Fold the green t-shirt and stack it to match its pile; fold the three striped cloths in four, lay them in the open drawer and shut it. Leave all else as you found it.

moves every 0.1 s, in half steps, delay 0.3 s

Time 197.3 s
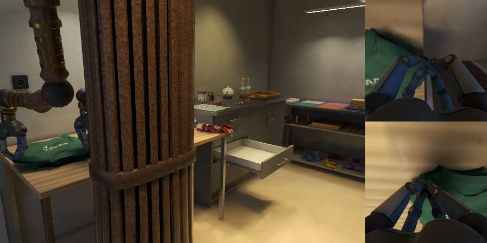C514 R368617594500600500400500499000t500491682i508500683m500510683r492500683e461533547 L299613540499600500501500400007t500514674i512501673m500487673r487500673e387531483

R499474502t500503498i498499496m500497496r502499496 L500480503e503494520
R499472504t500502498m501497496 L502480504
R499472504t500503497i498499495r502498495 L500480503
R500474503t500505496i494499495m501493495r506499495 L500480503
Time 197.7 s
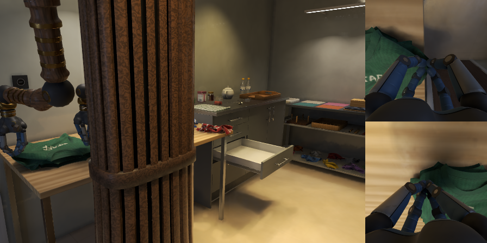C514 R368611594500600500400500499000t500491682i508500683m500510683r492500683e461533547 L298609541499600500501500400007t500514674i512501673m500487673r487500673e387530485

R499474502t500507495i491499494m501491494r509499494 L500480503
R500474503t500506496 L500478503
R500480503 L500484503
Rr508499495
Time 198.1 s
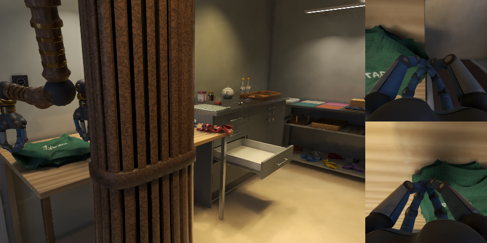C514 R367605595500600500400500499003t500489681i512500681m501511682r489500681e460533548 L298605542499600500501500400007t500514674i512501673m500487673r487500673e387530486

R501498498m500492495
hold
hold
Rr508499496
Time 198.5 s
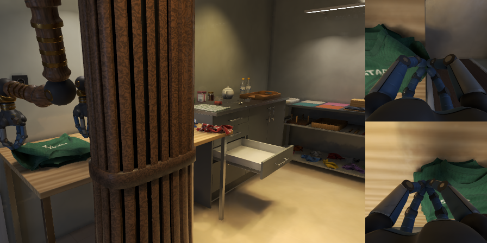C514 R367602596500600500400500499002t500489680i511500681m501511681r489500681e460533548 L298602543499600500501500400007t500514674i512501673m500487673r487500673e387530488

Rt500505497i492499496m500492496r507499496
R502506497t500503498i495500497m500495497r504499497
R502512494t500499499i500500498m500499498r500499498
R503514492t500493499i507500499m500506499r493500499
